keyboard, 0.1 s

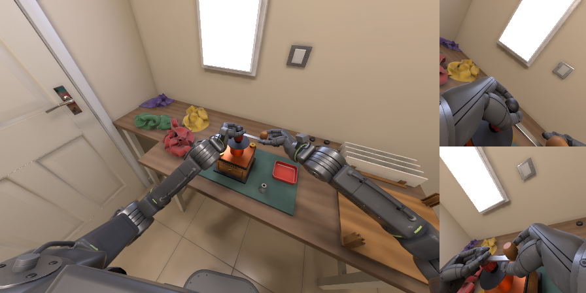R 153 343 393, -84 36 41, 44 0 90, 17, tips 12 18 105, 13 60 106, 5 36 62, -8 34 56, -18 33 50. L 83 344 438, 91 22 36, 37 0 -93, 7, tips 14 -25 102, 14 -49 103, 5 -41 55, -9 -36 47, -19 -35 43. Base. Camera 573, 0 70 71, 100 0 0

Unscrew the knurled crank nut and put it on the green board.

L> a1 z17 thumb -1 5 1 index -1 -8 1 middle 0 1 2 ring 0 0 2 little 0 0 1
